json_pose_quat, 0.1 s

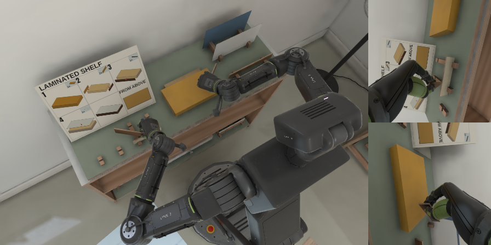R 491 -45 113, 33 -42 -85, 80 60 1, 0, tips 15 38 124, 23 53 125, 6 55 125, -10 43 56, -22 42 51. L 426 313 104, 28 46 -84, -85 53 0, 0, tips 14 -36 124, 24 -50 125, 6 -54 125, -10 -41 57, -22 -41 51. Base. Camera 24 417 1222, 30 -23 -93, -50 -86 5
{"right": {"position": [0.491, -0.045, 0.113], "rotation": [0.250, 0.428, 0.860, -0.120], "gripper": 0.000, "thumb": [0.015, 0.038, 0.124], "index": [0.023, 0.053, 0.125], "middle": [0.006, 0.055, 0.125], "ring": [-0.010, 0.043, 0.056], "little": [-0.022, 0.042, 0.051]}, "left": {"position": [0.426, 0.313, 0.104], "rotation": [0.245, -0.467, 0.839, 0.137], "gripper": 0.000, "thumb": [0.014, -0.036, 0.124], "index": [0.024, -0.050, 0.125], "middle": [0.006, -0.054, 0.125], "ring": [-0.010, -0.041, 0.057], "little": [-0.022, -0.041, 0.051]}, "base": [0.000, 0.000, 0.000]}

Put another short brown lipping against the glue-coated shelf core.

{"right": {"position": [0.478, -0.063, 0.112], "rotation": [0.259, 0.359, 0.891, -0.100], "thumb": [0.018, 0.050, 0.119], "index": [0.022, 0.045, 0.122], "middle": [0.006, 0.049, 0.123], "ring": [-0.011, 0.042, 0.056]}, "left": {"position": [0.426, 0.281, 0.104], "rotation": [0.254, -0.396, 0.875, 0.115], "thumb": [0.017, -0.049, 0.120], "index": [0.023, -0.047, 0.123], "middle": [0.006, -0.049, 0.123], "ring": [-0.010, -0.042, 0.056], "little": [-0.022, -0.042, 0.051]}}
